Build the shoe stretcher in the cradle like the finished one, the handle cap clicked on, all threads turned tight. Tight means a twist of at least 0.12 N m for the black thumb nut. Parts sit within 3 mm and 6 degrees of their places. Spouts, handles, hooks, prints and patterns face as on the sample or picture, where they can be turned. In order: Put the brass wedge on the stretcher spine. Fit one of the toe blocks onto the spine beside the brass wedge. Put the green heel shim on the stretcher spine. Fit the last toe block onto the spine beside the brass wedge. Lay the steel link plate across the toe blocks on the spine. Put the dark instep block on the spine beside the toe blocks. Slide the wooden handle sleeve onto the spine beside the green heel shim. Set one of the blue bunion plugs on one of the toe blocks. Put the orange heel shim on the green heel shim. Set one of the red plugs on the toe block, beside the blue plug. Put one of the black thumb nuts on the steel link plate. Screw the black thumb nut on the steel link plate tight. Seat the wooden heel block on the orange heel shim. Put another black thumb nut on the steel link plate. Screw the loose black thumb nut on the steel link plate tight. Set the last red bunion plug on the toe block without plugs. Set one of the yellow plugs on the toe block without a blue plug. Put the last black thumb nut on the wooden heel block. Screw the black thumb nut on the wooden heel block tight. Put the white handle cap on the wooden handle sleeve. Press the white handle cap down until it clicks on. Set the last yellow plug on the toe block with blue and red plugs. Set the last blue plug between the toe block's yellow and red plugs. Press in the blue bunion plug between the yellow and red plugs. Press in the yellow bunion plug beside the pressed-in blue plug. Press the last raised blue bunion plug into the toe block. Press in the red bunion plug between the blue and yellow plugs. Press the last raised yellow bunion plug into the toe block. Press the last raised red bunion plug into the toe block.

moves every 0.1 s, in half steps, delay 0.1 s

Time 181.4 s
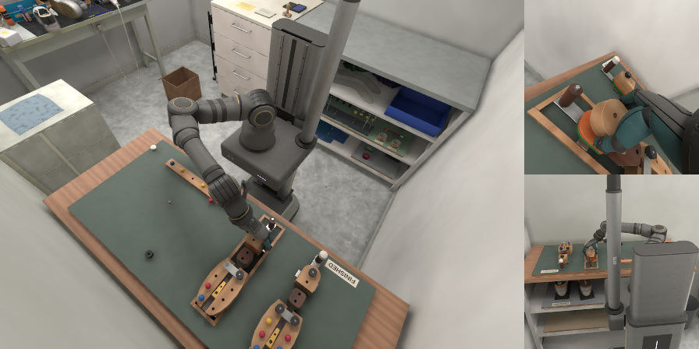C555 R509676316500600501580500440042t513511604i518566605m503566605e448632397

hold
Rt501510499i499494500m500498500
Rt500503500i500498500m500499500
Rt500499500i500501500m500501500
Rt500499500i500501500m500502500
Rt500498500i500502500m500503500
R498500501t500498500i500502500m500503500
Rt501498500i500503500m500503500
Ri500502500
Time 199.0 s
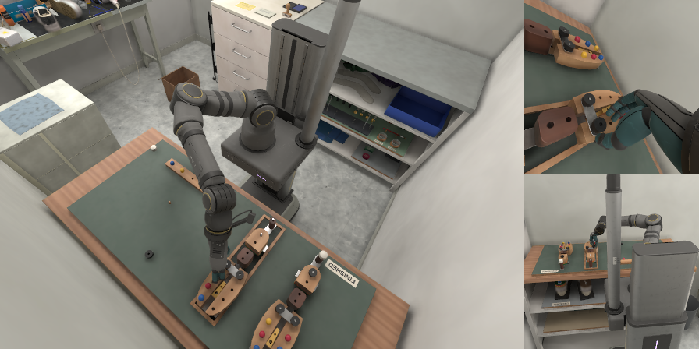C555 R485673295501600501490501401033t513516605i518562605m504562605e455617393

R494498468
R504500488
R507500514
R509500532e490494521
R520500535
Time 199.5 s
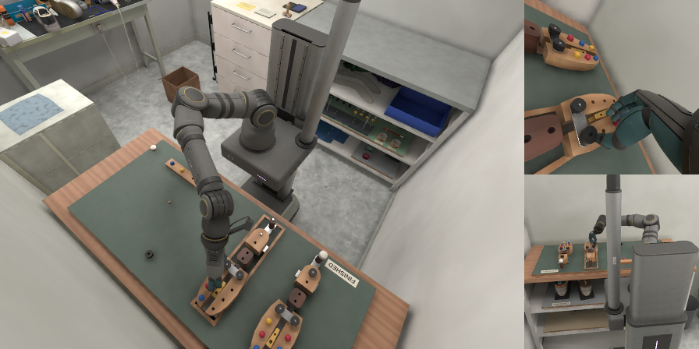C555 R484673292500600500490500400032t511517604i518562605m504562605e456617391

R531498525t502498500
R537498505
R536498486
R524500470
R507500462t502501500
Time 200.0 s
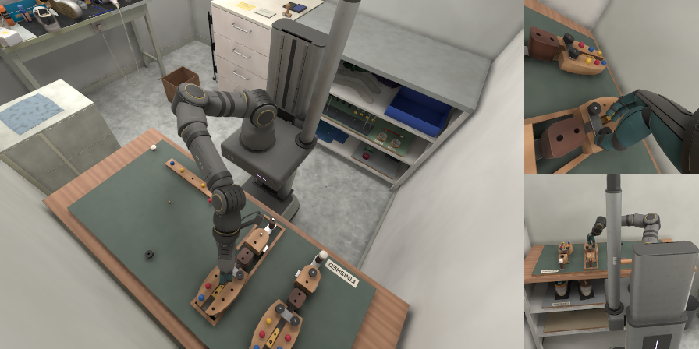C555 R491672293500600500490500400035t513514605i518562605m504562605e457616391

R484500465t501502500
R468498473
R458498494t499503500e488512508
R458500516t496502499e481506522
R472502535t495499500e477498534
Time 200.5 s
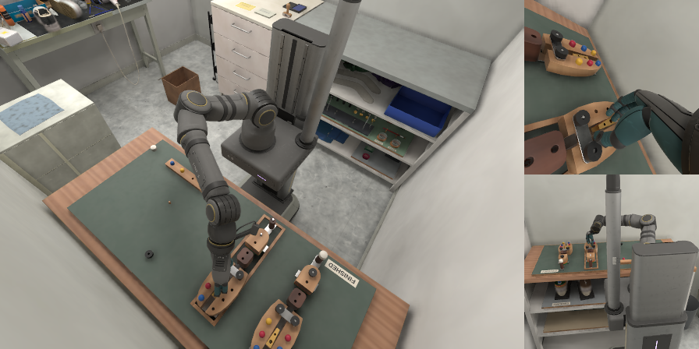C555 R487672288501600500490500401030t516519604i518562605m504562605e459618387

R492502543e482490535
R515500541t497493501e490486525
R530500528t500493501
R538500507
R535500487t503497500
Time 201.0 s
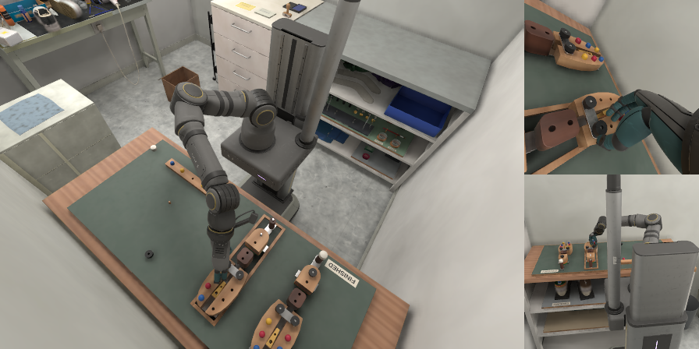C555 R488673295500600500490500400034t510515604i518562605m504562605e455616393

R524500470t502499500
R507498462t502501500
R486498464t501503500
R468498473
R458500494t499504500e490512507
